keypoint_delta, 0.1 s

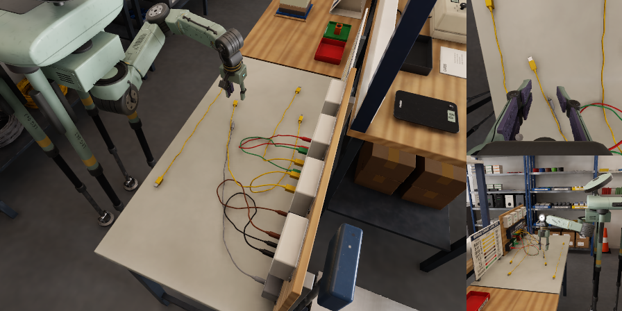R 12 744 881, 10 98 18, 86 1 -50, 46. Base. Camera 1664, 0 79 61, 100 0 0

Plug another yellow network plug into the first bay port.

R500519535490500495499500513
